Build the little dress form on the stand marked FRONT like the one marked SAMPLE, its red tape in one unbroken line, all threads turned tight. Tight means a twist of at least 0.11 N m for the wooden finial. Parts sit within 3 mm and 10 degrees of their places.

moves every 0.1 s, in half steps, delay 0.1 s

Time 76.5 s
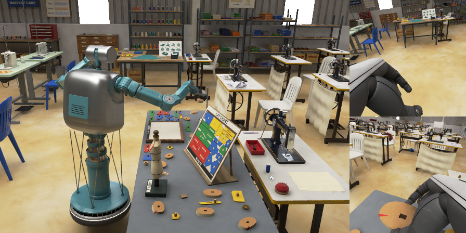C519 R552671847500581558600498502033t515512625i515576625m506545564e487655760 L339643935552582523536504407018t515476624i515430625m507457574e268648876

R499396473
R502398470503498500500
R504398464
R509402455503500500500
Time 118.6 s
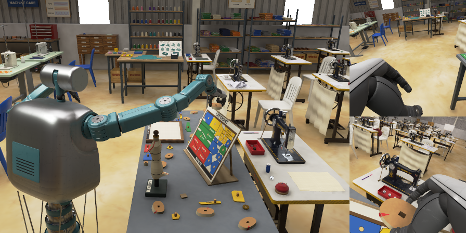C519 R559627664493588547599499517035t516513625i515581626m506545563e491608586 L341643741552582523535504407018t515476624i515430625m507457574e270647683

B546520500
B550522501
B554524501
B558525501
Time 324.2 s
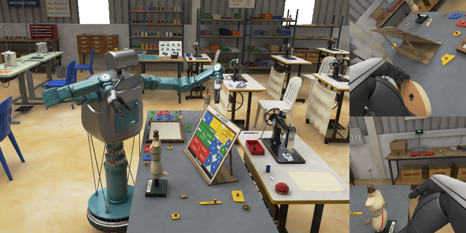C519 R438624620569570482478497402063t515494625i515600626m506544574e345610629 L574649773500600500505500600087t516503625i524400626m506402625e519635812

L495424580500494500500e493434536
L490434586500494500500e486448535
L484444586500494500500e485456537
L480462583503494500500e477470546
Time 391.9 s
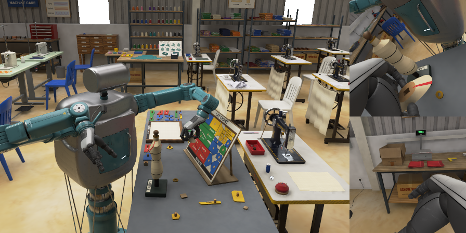C519 R443624486569570483478497402063t515494625i515600626m506544574e349609495 L521659611500600501582500558019t517477607i518432608m506455565e519615687

L533448510500442500500
L536448510500442500500e479490534
L538446511500442500500e480488530
L542442512500442500500
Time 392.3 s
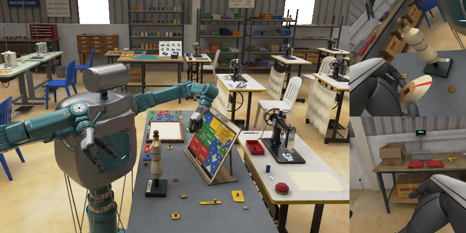C519 R443624486569570483478497402063t515494625i515600626m506544574e349609495 L528648613499600500550500587019t517477607i518432608m506455565e515613695

L545442515500444500500
L551438514500448500500
L554436517500450500500
L555440515501458498500
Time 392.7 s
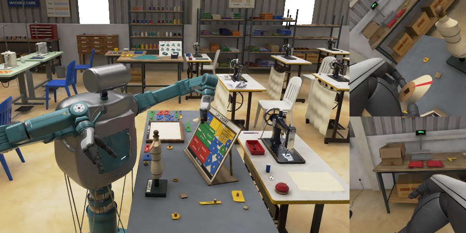C519 R443624486569570483478497402063t515494625i515600626m506544574e349610495 L538635616499600500511500599019t517477607i518432608m506455565e513611698

L554446514501470498500
L546456513500480500500
L538468511500488500500
L526480509
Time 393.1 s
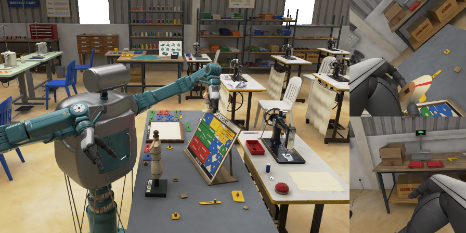C519 R443624486569570483478497402063t515494625i515600626m506544574e349610495 L549624619499600500487500599019t517477607i518432608m506455565e514607696

L515486504e500488494
L507494501e498492499
L503498500500500497500e499498502
Le499500502
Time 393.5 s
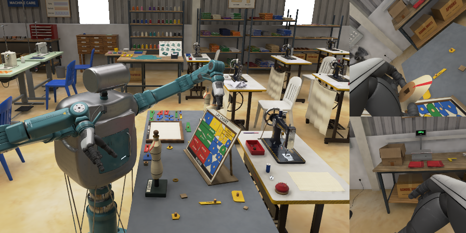C519 R443624486569570483478497402063t515494625i515600626m506544574e349609495 L553620620499600500485500599019t517477607i518432608m506455565e514605694

hold
hold
hold
B497504502
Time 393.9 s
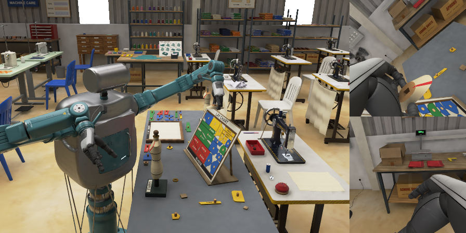C519 R443624486569570483478497402063t515494625i515600626m506544574e349609495 L553620620500600500485500599019t517477607i518432608m506455565e514605694

B493510506
B487518510
B482525513
B477532517
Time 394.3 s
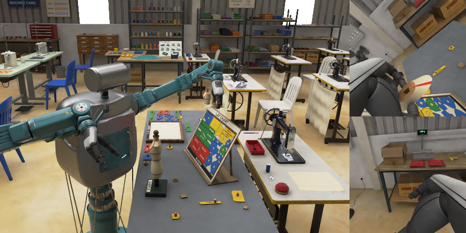C519 R445625491569570484480497402063t515494625i515600626m506544574e351609499 L553620627500600500483500599019t517477607i518432608m506455565e513605701

B473538521
B469543523
B466547525
B463551528
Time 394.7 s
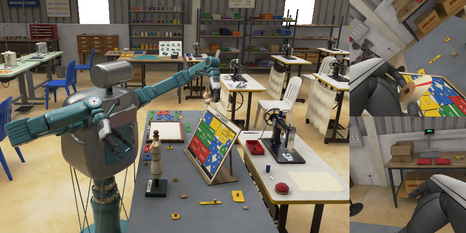C519 R454624514570570488486497401063t515494625i515600626m506544574e360609516 L554620656500600500477500597019t517477607i518432608m506455565e509605727

B461553530
B459555530
B459556530
B459556530
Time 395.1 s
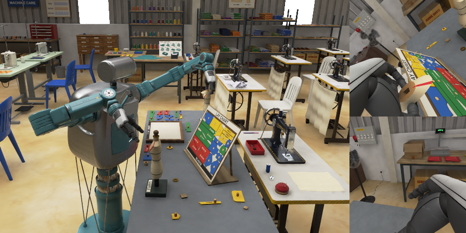C519 R464624549571570494495497400063t515494625i515600626m506544574e370609542 L551620699500600500469500595019t517477607i518432608m506455565e500605766

B460554530
B461552529
B464549527
B467545525
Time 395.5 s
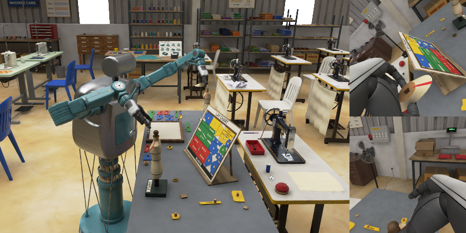C519 R471624585571570501504497400063t515494625i515600626m506544574e378609570 L544620743500600500460500592019t517477607i518432608m506455565e487605804

B471540522
B475535519
B480528515
B484522512
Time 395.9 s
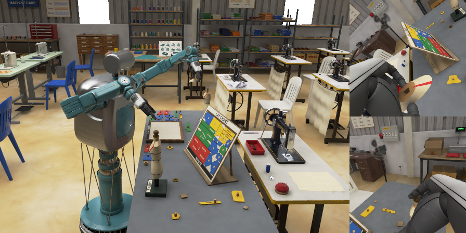C519 R475624613571570505511497401063t515494625i515600626m506544574e383609591 L536620775500600500454500589019t517477607i518432608m506455565e475605832

B489515508
B495508504
hold
L501500496502500501500
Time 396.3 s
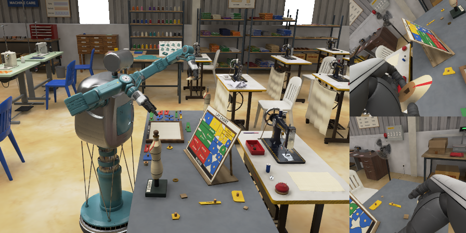C519 R475624624571570507513497401063t515494625i515600626m506544574e384609599 L533620787500600499452501588019t517477607i518432608m506455565e470605843

hold
hold
hold
hold
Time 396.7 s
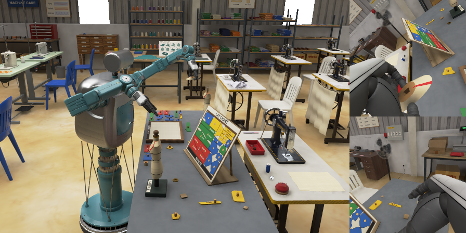C519 R475624623571570507513497401063t515494625i515600626m506544574e384609599 L533620787500600500452500588019t517477607i518432608m506455565e471605842

L500500500
L503498505
L510494513
L518492526500496500500
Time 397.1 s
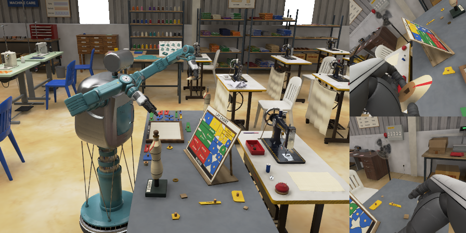C519 R475624623571570507513497401063t515494625i515600626m506544574e384609599 L533620788500600500452500588019t517477607i518432608m506455565e471605843

L526490538500490500500
L537490550500480500500
L547494559500470500500
L553504564500458500500
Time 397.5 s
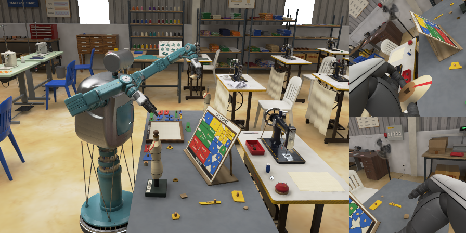C519 R475624623571570507513497401063t515494625i515600626m506544574e384609599 L539618795500600500445500584019t517477607i518432608m506455565e471604842

L555512562501448498500
L553518558501442498500e493500505
L550522553501440498500e497498503
L546526547501440498500e502502501
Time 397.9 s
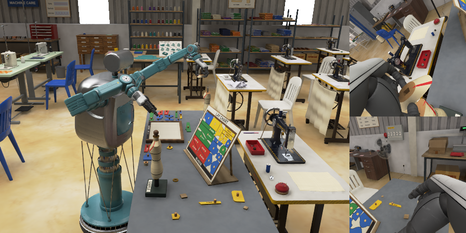C519 R475624623571570507513497401063t515494625i515600626m506544574e384609599 L551621809499600500416500555019t517477607i518432608m506455565e471604842

L544532540501440498500e503504500
L541532535501446498500e503502497
L535532530501452498500
L530530523501462498500
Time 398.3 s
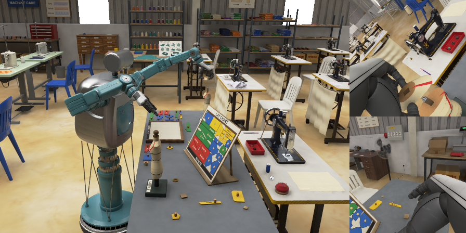C519 R475624623571570507513497401063t515494625i515600626m506544574e384609599 L560627817499600500401499517019t517477607i518432608m506455565e472604841

L524528518501472498500
L518522513501484498500
L511516509
L505508504
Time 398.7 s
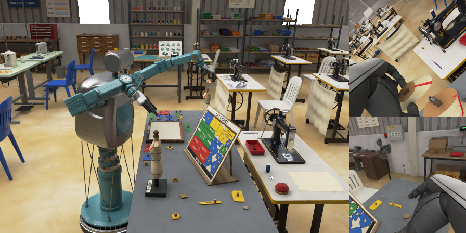C519 R475624623571570507513497401063t515494625i515600626m506544574e384609599 L565633821500600500400500499019t517477607i518432608m506455565e474605840

hold
hold
L498502496500498497500
L496506492501498496500
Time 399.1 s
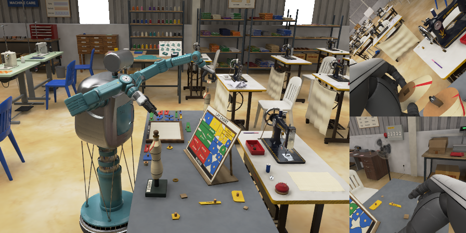C519 R475624623571570507513497401063t515494625i515600626m506544574e384609599 L565633821500600501400500499019t517477607i518432608m506455565e474605840

L493512489502498494500
L492518488504498493500
L493522486504498493500
L493522486504498493500
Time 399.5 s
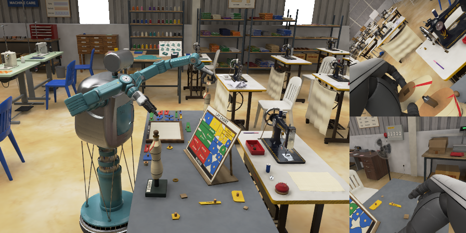C519 R475624623571570507513497401063t515494625i515600626m506544574e384609599 L564636819505600503400505498019t517477607i518432608m506455565e472607842

L493518489502498494500
L495514493
L498512496
L498510499
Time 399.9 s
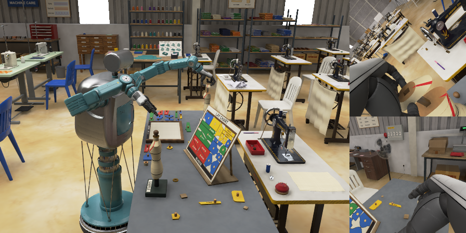C519 R475624623571570507513497401063t515494625i515600626m506544574e384609599 L563640817509600504400509497019t517477607i518432608m506455565e470610844

L500510500
L500510500
L500512500t498498499i500504498m500500499
L500514500
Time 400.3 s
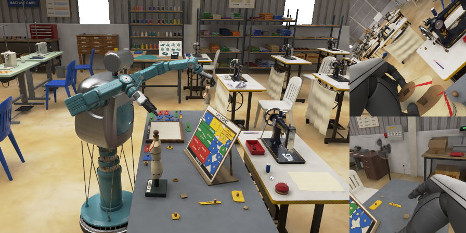C519 R475624623571570507513497401063t515494625i515600626m506544574e384609599 L563642817508600504400509497019t517477607i518432608m506455565e470610845

L500518500
L500522500
L500528500
L500532500
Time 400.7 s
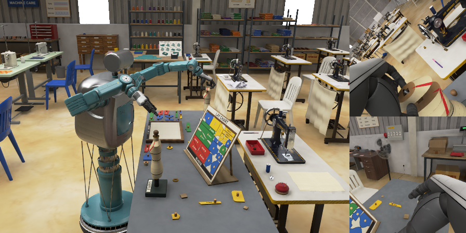C519 R475624623571570507513497401063t515494625i515600626m506544574e384609599 L563646817508600504400509497018t515477607i517432608m506455564e470612845

L500528500
L500520500t500499499i500503499
L500510500i500501500
Lt500501500i500499500
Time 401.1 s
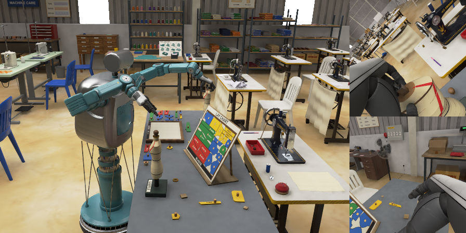C519 R475624623571570507513497401063t515494625i515600626m506544574e384609599 L563651817509600504400509497018t515477606i517431608m506455564e470614846

Lt500502501
Lt500503501i500499500
Lt500504501i500498500
Lt498506501i499493500m500500502
